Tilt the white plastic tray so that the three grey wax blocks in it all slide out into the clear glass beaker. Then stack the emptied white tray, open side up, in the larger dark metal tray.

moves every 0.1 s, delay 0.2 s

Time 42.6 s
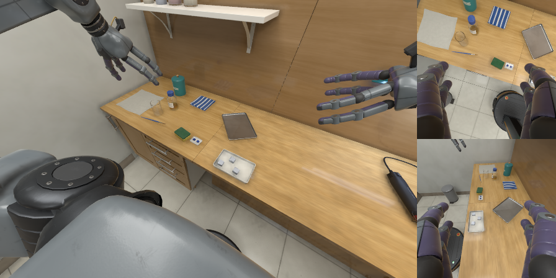C549 R591558343430553548557500582151t522413676i522587676m478587676r478413676e627594230 L431563395514590540596498471151t522588676i522412676m478412676r478588676e371526278

hold
L505502498499499499500
L513507495498498498500
L521511492497497497500
L528514490496495495500
L535518488494494494500
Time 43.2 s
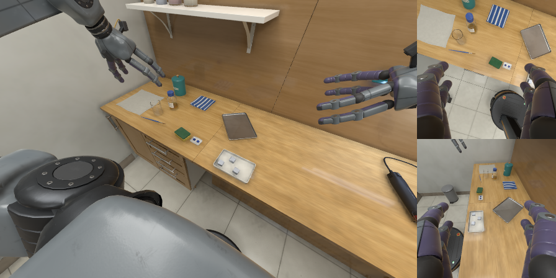C549 R591558343430553548557500582151t522413676i522587676m478587676r478413676e627594230 L436566393515591538596495474151t522588676i522412676m478412676r478588676e371526279

L541522485493493493500
L547527483492491492500
L551529482490490491500
L554531481489489491500
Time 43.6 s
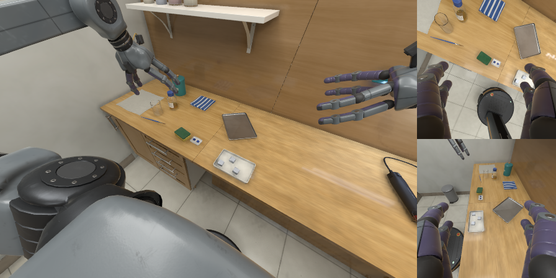C549 R591558343430553548557500582151t522413676i522587676m478587676r478413676e627594230 L454575387520593531598483487151t522588676i522412676m478412676r478588676e372526285

L554532481488489491500
L552533481487488490500
L552534481487488490500e509522537
L551535481486487491500
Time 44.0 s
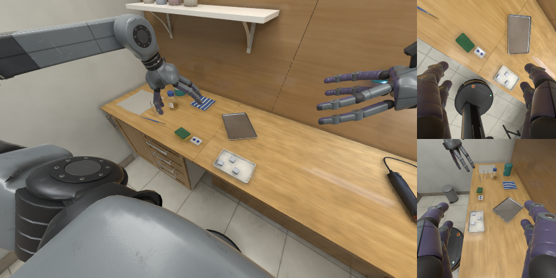C549 R591558343431553548557500582151t522413676i522587676m478587676r478413676e627594230 L477589378528594518595470508151t522588676i522412676m478412676r478588676e375530299

L550536482484486491500
L549537483482485492500
L547539483481485493500
L543539484481485493500
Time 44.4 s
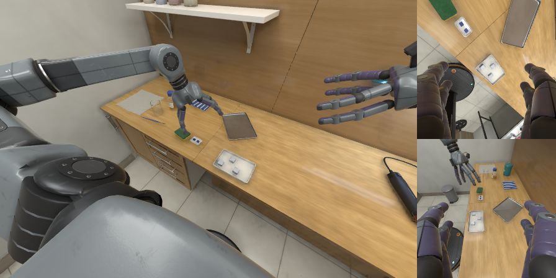C549 R591558343431553548557500582151t522413676i522587676m478587676r478413676e627594230 L499605369538593502586464536151t522588676i522412676m478412676r478588676e381544317

L538538486480484494500
L532536488480485495500
L527534490481486496500
L520530492482488497500
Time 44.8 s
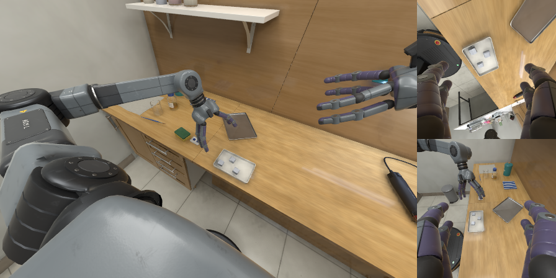C549 R591558343431553548557500582151t522413676i522587676m478587676r478413676e627594230 L517622362546587484572474565151t522588676i522412676m478412676r478588676e390561328

L515525494484489498500
L510522496486491499500
L507517497488493499500
L505513498491495500500
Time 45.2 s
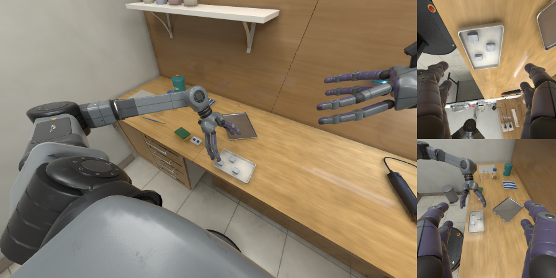C549 R591558343431553548557500582151t522413676i522587676m478587676r478413676e627594230 L524633359552580471559491580151t522588676i522412676m478412676r478588676e395571331

L503510498494496500500
L501506499496497500500
hold
L500500500
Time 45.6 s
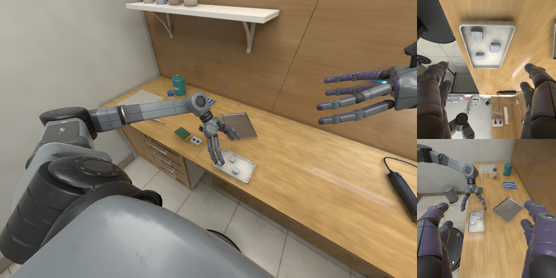C549 R591558343430553548557500582151t522413676i522587676m478587676r478413676e627594230 L526638358554577466554500584151t522588676i522412676m478412676r478588676e396574331

hold
Lt500499500i500501500m500501500r500499500
L503504499t500495500i500505500m500505500r500495500
L506510496i500505500m500505500r500495500
L510517494t500498500i500501500m500501500r500499500
L512523492t500491503i500514504m500514504r500486504
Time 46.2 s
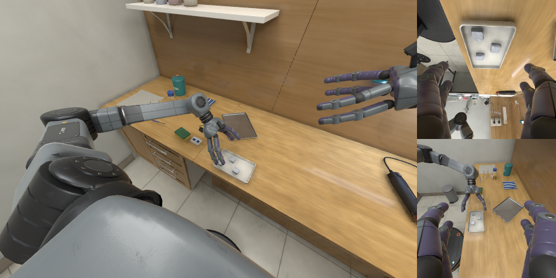C549 R591558343430553548557500582151t522413676i522587676m478587676r478413676e627594230 L527639357554577466554500584149t522584676i522416676m478416676r478584676e397576332

L513527491t500499500i500501500m500501500r500499500e510512504
L514527491t500492502i500515503m500515503r500485503
L512524493t500504498i500495498m500495498r500505498
L509521494500500500500t500493501i500510501m500510501r500490501
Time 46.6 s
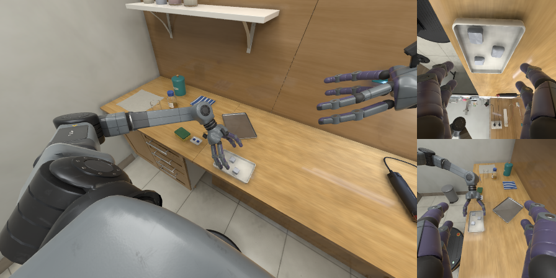C549 R591558343430553548557500582151t522413676i522587676m478587676r478413676e627594230 L532649354554577465554500584137t522579677i522423678m478423678r478577678e402582333

L507517495t500504498i500492497m500492497r500508497
L506515495i500493498m500493498r500507498
L504510497
Lt500502500
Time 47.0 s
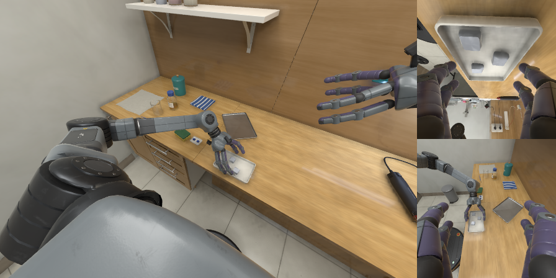C549 R591558343430553548557500582151t522413676i522587676m478587676r478413676e627594230 L536658351554577465554500584134t522578677i522425677m478425677r478575677e405586334

Lt500501500
Lt500490500i500505500m500505500r500495500
Lt500486500i500512500m500512500r500488500
Li500511500m500511500r500489500
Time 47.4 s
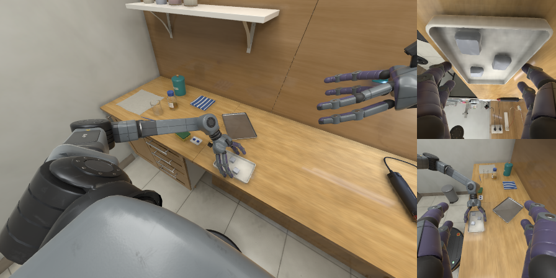C549 R591558343430553548557500582151t522413676i522587676m478587676r478413676e627594230 L536660351554577465554500584140t522579676i522420676m478420676r478580676e405587334

Lt500506500i500505500m500511500r500489500
Li500498500m500511500r500489500
Lt500503500i500503500m500501500r500499500
Lt500482502i500526502m500521501r500479501
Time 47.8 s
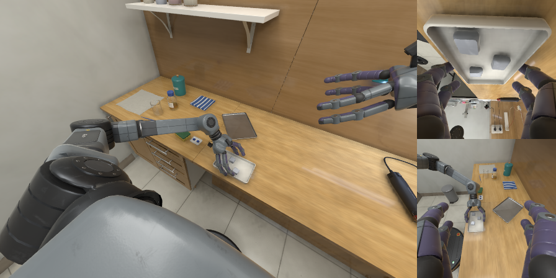C549 R591558343430553548557500582151t522413676i522587676m478587676r478413676e627594230 L536660351554577465554500584131t522577676i522427676m478435676r478565676e405587334

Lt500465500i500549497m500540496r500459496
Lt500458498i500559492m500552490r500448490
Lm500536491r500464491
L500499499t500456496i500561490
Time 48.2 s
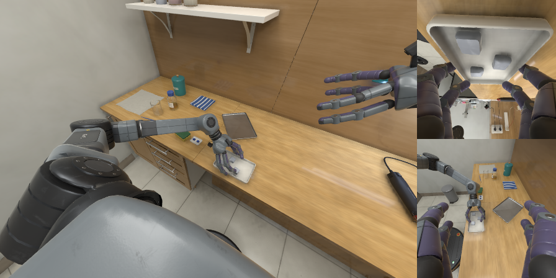C549 R591558343430553548557500582151t522413676i522587676m478587676r478413676e627594230 L536660351554577465554500584123t522572676i522430676m478472673r478527673e405587334

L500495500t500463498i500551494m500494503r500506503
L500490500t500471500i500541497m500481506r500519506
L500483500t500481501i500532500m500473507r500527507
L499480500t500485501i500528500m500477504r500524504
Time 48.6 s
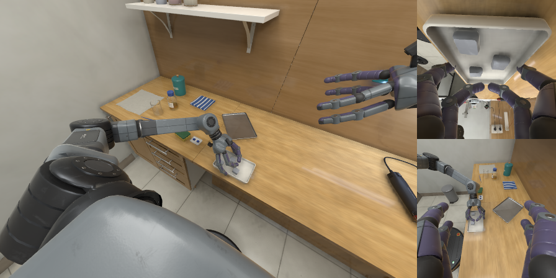C549 R591558343430553548557500582151t522413676i522587676m478587676r478413676e627594230 L537658351554577465554500584123t522570675i522427675m478480672r478520672e405586334

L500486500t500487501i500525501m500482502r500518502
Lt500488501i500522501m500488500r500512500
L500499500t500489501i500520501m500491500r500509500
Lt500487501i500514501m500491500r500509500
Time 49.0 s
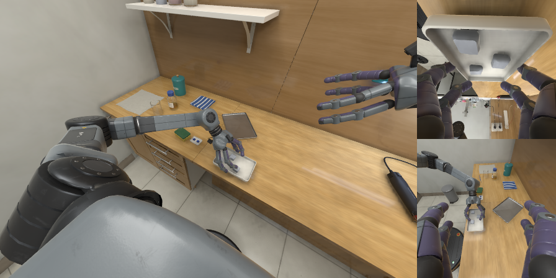C549 R591557343430553548557500582151t522413676i522587676m478587676r478413676e627594230 L537652351554577465554500584117t522568675i522432675m478455676r478545676e404584334

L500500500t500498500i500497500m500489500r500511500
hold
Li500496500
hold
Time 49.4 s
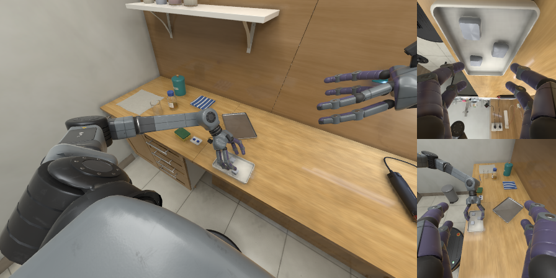C549 R591558343430553548557500582151t522413676i522587676m478587676r478413676e627594230 L537652351554577465554500584096t522558676i522443676m478444676r478557676e404584334

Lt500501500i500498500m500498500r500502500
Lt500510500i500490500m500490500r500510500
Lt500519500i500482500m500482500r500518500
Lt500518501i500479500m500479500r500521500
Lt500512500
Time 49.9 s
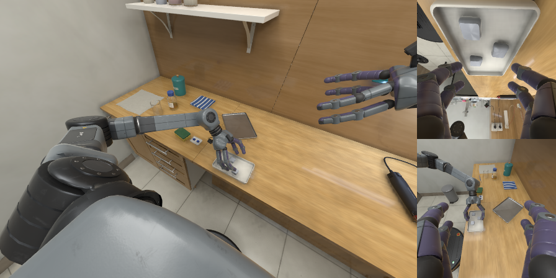C549 R591558343430553548557500582151t522413676i522587676m478587676r478413676e627594230 L536652351554577465554500584109t522565676i522436676m478436676r478564676e404584334

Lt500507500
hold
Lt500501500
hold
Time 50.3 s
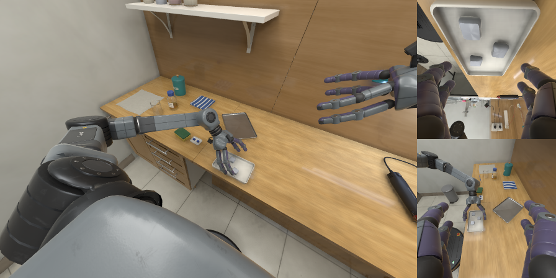C549 R591558343430553548557500582151t522413676i522587676m478587676r478413676e627594230 L536652351554577465554500584144t522582676i522419676m478419676r478582676e404584334

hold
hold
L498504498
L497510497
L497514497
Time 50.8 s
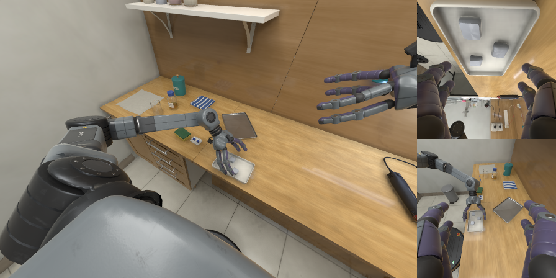C549 R591558343430553548557500582151t522413676i522587676m478587676r478413676e627594230 L536653351554577465554500584144t522582676i522418676m478418676r478582676e404584334

L499515499
L500514499
L500511499
L500506500
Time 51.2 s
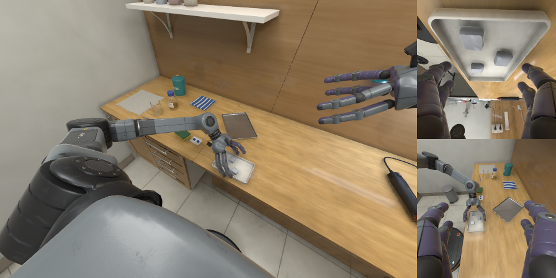C549 R591558343430553548557500582151t522413676i522587676m478587676r478413676e627594230 L536659350554576465554500584144t522582676i522418676m478418676r478582676e404586333

hold
hold
Lt500493500i500506500m500507500r500493500
Lt500488500i500512500m500512500r500488500
Lt500489500i500511500m500512500r500488500
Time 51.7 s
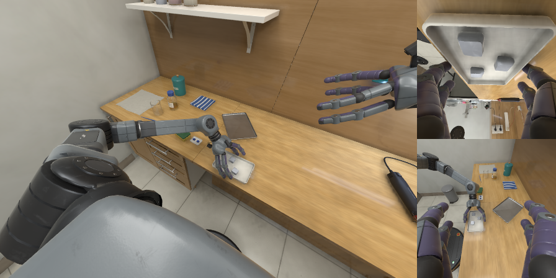C549 R591558343430553548557500582151t522413676i522587676m478587676r478413676e627594230 L536660350554577465554500584141t522580676i522420676m478420676r478580676e404586333

Lt500497500i500511500m500511500r500489500
Lt500507500i500498500m500512500r500488500
Lt500495502i500515502m500513501r500487501
Lt500476502i500534501m500530499r500470499
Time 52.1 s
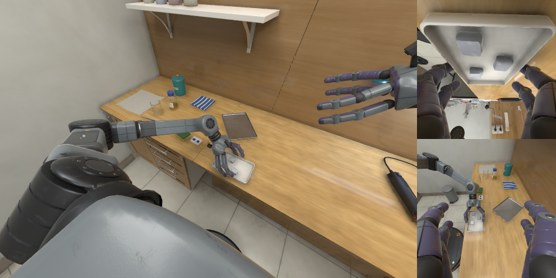C549 R591558343430553548557500582151t522413676i522587676m478587676r478413676e627594230 L536660350554577465554500584128t522575676i522428676m478436676r478564676e404586333

Lt500458498i500559492m500549491r500451491
L499499500t500458498i500559491m500543490r500457490
L500495500t500454495i500565487m500530489r500470489
L500489500t500461498i500556492m500502500r500498500
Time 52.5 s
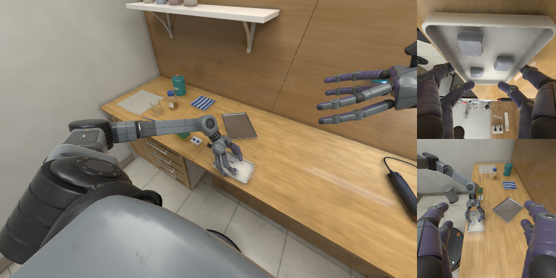C549 R591558343430553548557500582151t522413676i522587676m478587676r478413676e627594230 L535660350554577465554500584123t522572676i522430676m478481670r478519670e404586333

L500481500t500469500i500546496m500485507r500515507
L500480500t500479501i500537499m500474509r500526509
L500488499t500485501i500530500m500474506r500526506
Lt500487501i500526500m500480502r500520502
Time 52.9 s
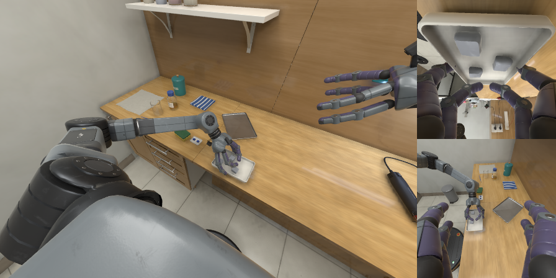C549 R591558343430553548557500582151t522413676i522587676m478587676r478413676e627594230 L536654350554577466554500584124t522570675i522427675m478475673r478525673e403584333

Lt500488502i500523501m500486501r500514501
Lt500489501i500520501m500490500r500510500
L501497501501501499500t500490501i500518501m500492500r500508500
L502490504502502499500i500517501m500494500r500506500
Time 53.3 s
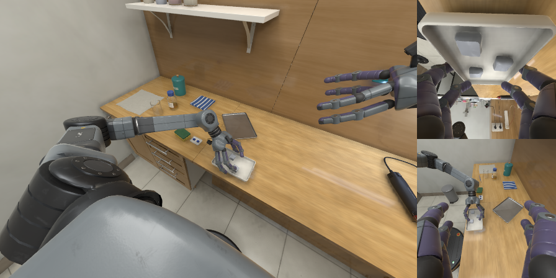C549 R591558343430553548557500582151t522413676i522587676m478587676r478413676e627594230 L535653350554577465554500584125t522572675i522428675m478454676r478546676e403584333

L502484508504503497500m500495500r500505500
L502481510507505495500t500490501i500516501
L502481512510506493500i500517501m500499500r500501500
L501479515512507491500t500488502i500521502m500504500r500496500
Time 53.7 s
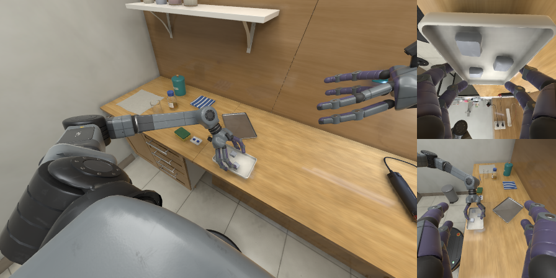C549 R591558343430553548557500582151t522413676i522587676m478587676r478413676e627594230 L536647353556576468558492581125t522572675i522428674m478448676r478552676e402582334

L499479518514507490500t500484502i500528501m500509500r500491500
L497479520514507489500t500479502i500534501m500515499r500485499
L495478522514507487500t500480502i500531501m500511499r500489499
L492478526514507486500t500483502i500527501m500502500r500498500
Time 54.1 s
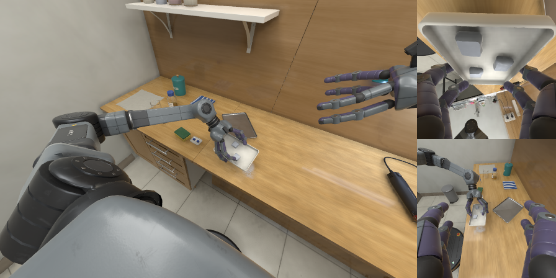C549 R591558343430553548557500582151t522413676i522587676m478587676r478413676e627594230 L537638361564573476563468571124t522572675i522429675m478456676r478544676e399578332

L489478531513507487500t500486502i500523502m500494501r500506501
L484478539513507489500t500487501i500521501m500491501r500509501
L480476545513506493500t500488501i500519501m500492500r500508500
L478474546513503500500t500489501i500518501m500493500r500507500
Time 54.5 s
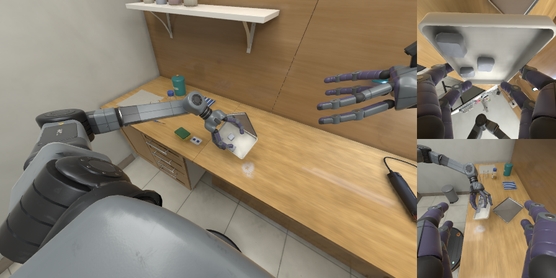C549 R591557343430553548557500582151t522413676i522587676m478587676r478413676e627594230 L532628375575564482562443555125t522572675i522428675m478455676r478545676e394574330

L476472545514499507500t500490501i500518502m500495500r500505500
L475472541514496511500i500517501m500496500r500504500
L475473538514494513500t500491501i500517502
L473476536514493514500t500490502i500518502m500499500r500501500
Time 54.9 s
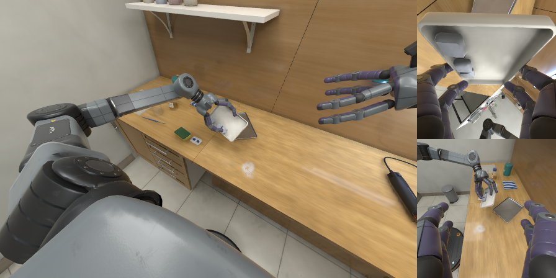C549 R591558343430553548557500582151t522413676i522587676m478587676r478413676e627594230 L522617395570571495566438542125t522572675i522427674m478449676r478552676e393569330

L470480538512491514500t500487502i500523502m500505500r500495500
L466483540510489513500t500483502i500530501m500511500r500489500
L464486541507488512500t500477501i500537500m500517498r500483498
L461489541505487510500t500479501i500534500m500512498r500488498
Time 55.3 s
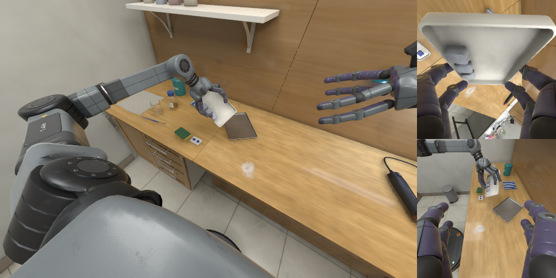C549 R591558343430553548557500582151t522413676i522587676m478587676r478413676e627594230 L508608412554582517573444540125t522572675i522428675m478452676r478548676e393564331

L460492541503486508500t500482501i500528501m500501500r500499500
L458494540502485507500t500486501i500524501m500492501r500508501
L457495538502484506500t500487501i500522501m500490501r500510501
L455496537502484505500t500488502i500520502m500491501r500509501
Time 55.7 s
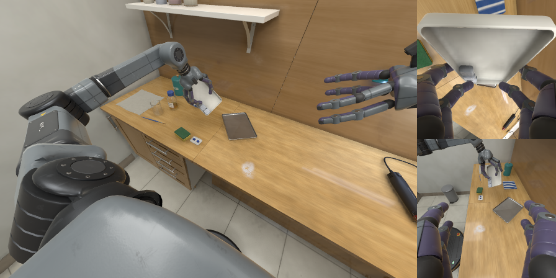C549 R591558343430553548557500582151t522413676i522587676m478587676r478413676e627594230 L490605431538587531570451552124t522572675i522428674m478459675r478541675e395563333

L453497535502483504500t500489502i500519502m500493501r500507501
L452498533502483504500t500490501i500518501m500495500r500505500
L451499532502483504500t500490501i500517501m500496500r500504500
L451499531502482504500m500497500r500503500
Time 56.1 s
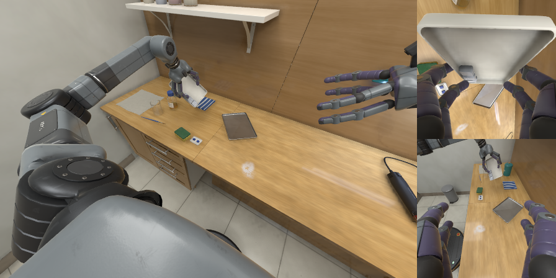C549 R591558343430553548557500582151t522413676i522587676m478587676r478413676e627594230 L470603447524588541558453567125t522572675i522428674m478450676r478550676e395563333

L451500530503481505500m500499500r500501500
L450501528503481506500t500488502i500521502m500504500r500496500
L449502527502482506500t500484501i500529501m500509499r500491499
L448503526502481507500t500479501i500535500m500515498r500485498
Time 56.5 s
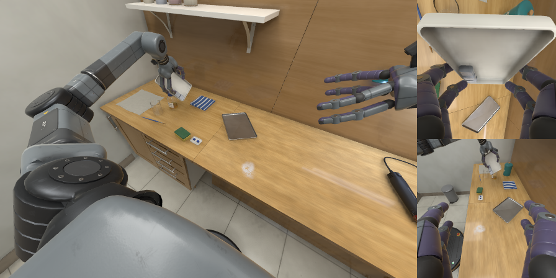C549 R591558343431553548557500582151t522413676i522587676m478587676r478413676e627594230 L447603461506588548541454579125t522572675i522428674m478448676r478552676e398563335

L448504524502481509500t500481501i500532501m500510499r500490499
L448505522502482510500t500484501i500527501m500501500r500499500
L449507520502483511500t500486501i500523501m500493501r500506501
L450508517501484512500t500488502i500521502m500491501r500509501
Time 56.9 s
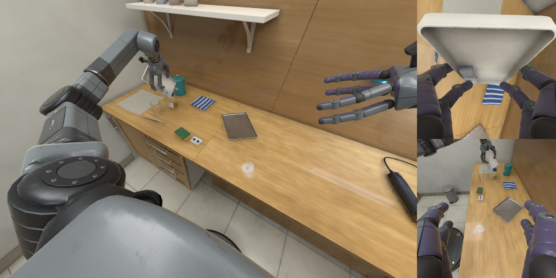C549 R591558343431553548557500582151t522413676i522587676m478587676r478413676e627594230 L423605472483586548523456587124t522572675i522428674m478460675r478540675e403564340

L454509513500487512500t500489502i500519502m500492501r500508501
L461509508500490511500i500518502m500494501r500507501
L468509504501493510500t500490501m500495500r500505500
L476508501501496508500i500517502
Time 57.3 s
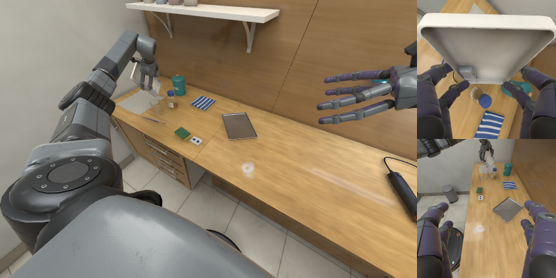C549 R591558343431553548557500582151t522413676i522587676m478587676r478413676e627594230 L402608478461582542512459591125t522572675i522428674m478451676r478549676e411563345

L483506499500498506500
L493503499t500488502i500521502m500503500r500497500
Lt500485502i500528502m500508500r500492500
Lt500480502i500534501m500514499r500486499
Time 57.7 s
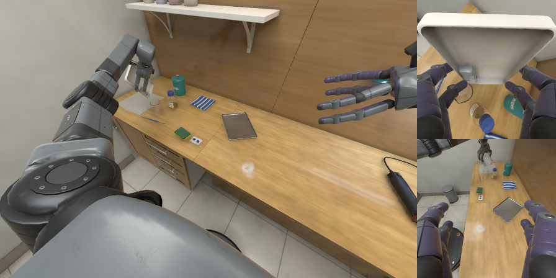C549 R591558343430553548557500582151t522413676i522587676m478587676r478413676e627594230 L394611478453578541512460591125t522572675i522428674m478448676r478552676e412563345

Li500531501m500511499r500489499
L501500499500500502500t500484501i500524501m500501500r500499500
L504501499501500505500t500486501i500522501m500493500r500507500
L508504498502500507500t500488501i500520501m500491500r500509500
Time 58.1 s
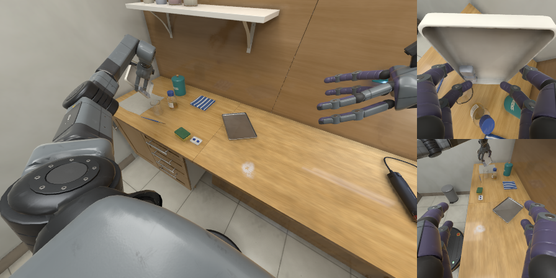C549 R591558343430553548557500582151t522413676i522587676m478587676r478413676e627594230 L394611478452578541512460591124t522572675i522429675m478460675r478540675e412563345

L511508497503500510500i500518501m500492500r500508500
L514509497503501513500t500490502m500494501r500506501
L516507496504501515500i500517502r500504501
L518504496504500516500m500497500r500503500
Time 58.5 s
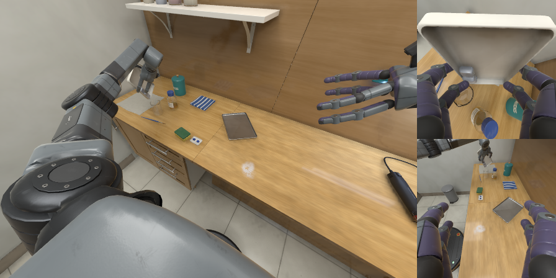C549 R591558343430553548557500582151t522413676i522587676m478587676r478413676e627594230 L398614477442568544519459589125t522572675i522428674m478450676r478550676e411566344

L518504495504499517500m500499500r500501500e508501504
L518505496504500517500t500486501i500524501m500505499r500495499e510497506
L515505496504500516500t500482501i500531501m500512499r500488499e511495507
L514505496504500515500t500476501i500539500m500519498r500481498e514492509
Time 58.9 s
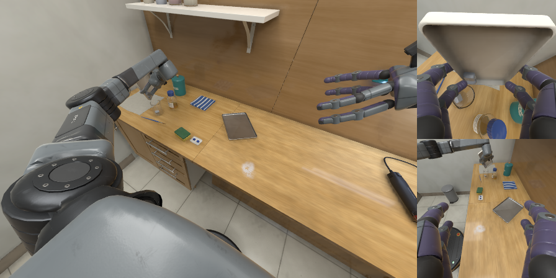C549 R591558343430553548557500582151t522413676i522587676m478587676r478413676e627594230 L405615475427549548529458586125t522572675i522428674m478449676r478551676e413567346

L513506496504500514500t500478501i500535500m500512499r500488499e517490511
L512507496503499514500t500482501i500529501m500501500r500499500e521491511
L512508496503499515500t500486501i500524501m500491501r500509501e526494512
L513510497504500516500t500488501i500522501m500488501r500512501e531496512
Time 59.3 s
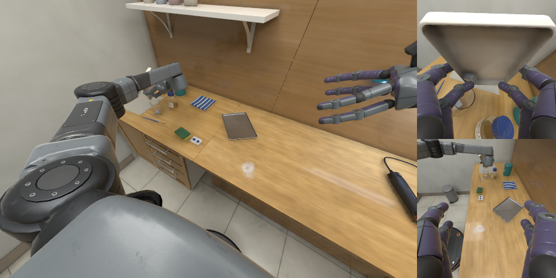C549 R591557343431553548557500582151t522413676i522587676m478587676r478413676e627594230 L411617474419529551538461584124t522572675i522428674m478464675r478536675e420562350

L512510497504500516500t500489502i500520502m500490501r500510501e533502511
L510509497503499514500i500518502m500493501r500507501e531507508
L508508497503500511500t500490501m500495500r500505500e527508507
L506507498502500509500i500517501m500496500r500504500e521507503
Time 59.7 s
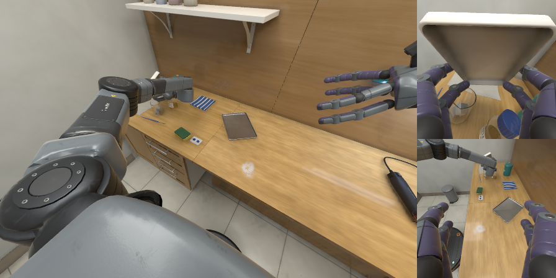C549 R591558343430553548557500582151t522413676i522587676m478587676r478413676e627594230 L415621473415507552547466581125t522572675i522428674m478451676r478549676e433563354

L504505498501500506500i500516502r500503500e516507503
Li500517502m500499500r500501500
Lt500486502i500522502m500505500r500495500
Lt500483502i500530501m500511499r500489499
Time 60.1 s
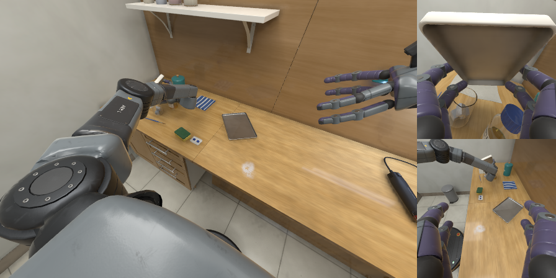C549 R591558343430553548557500582151t522413676i522587676m478587676r478413676e627594230 L417623472415497552550468581125t522572675i522428674m478448676r478552676e440566355

Lt500478502i500537500m500517499r500483499
L501496500501500499500t500481501i500531500m500509499r500491499
L501489500503501497500t500484501i500526501m500499500r500501500e493488500
L502482499505502494500t500486502i500522502m500492501r500508501e488478500
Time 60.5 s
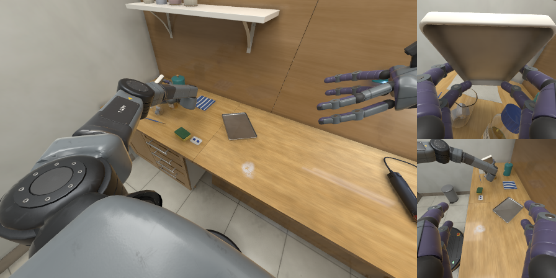C549 R591558343430553548557500582151t522413676i522587676m478587676r478413676e627594230 L417622472414498552550467580124t522572675i522429675m478462675r478538675e440565355

L504475498506503491500t500487502i500520502m500490501r500510501e483471499
L510472496507503488500t500488501i500519501m500492500r500508500e478472496
L515470494509503486500t500489501i500518501m500494500r500506500e476475494
L521470493511503484500t500490501i500517501m500495500r500505500
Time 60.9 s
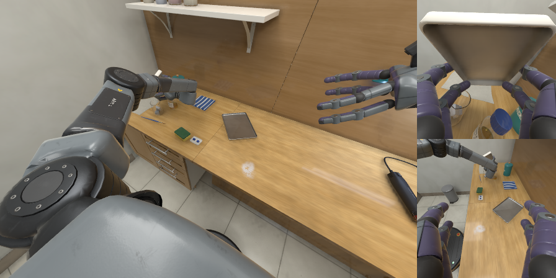C549 R591558343430553548557500582151t522413676i522587676m478587676r478413676e627594230 L420613471417504556548454575125t522572675i522428675m478452676r478548676e432554354

L528470492512503481500
L536472490513503478500i500516502m500497500r500503500
L543476487514502476500i500518502m500499500r500501500
L548481486514501475500t500487502i500522502m500505500r500495500
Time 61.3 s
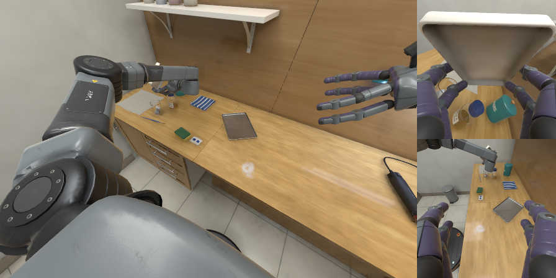C549 R591558343430553548557500582151t522413676i522587676m478587676r478413676e627594230 L432601468423517562534430562125t522572674i522428674m478448676r478552676e422547351

L552487486514500474500t500484502i500530501m500511499r500489499
L554493485513499473500t500478502i500537500m500517499r500483499
L556497484512498473500t500479501i500534500m500512499r500488499
L558500483511497473500t500482501i500528501m500501500r500499500e512497504
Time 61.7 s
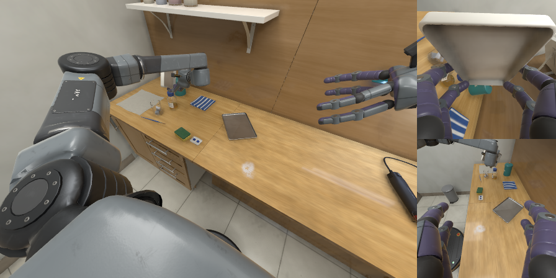C549 R591558343430553548557500582151t522413676i522587676m478587676r478413676e627594230 L454596461433533567502411545124t522572675i522429675m478457675r478543675e421545350

L559504483510497472500t500485502i500524502m500493501r500507501
L560508483509496472500t500487502i500522502m500490501r500510501
L560513483508495472500t500488502i500520502m500491501r500509501
L561517483507494472500t500489501i500519501m500493500r500507500
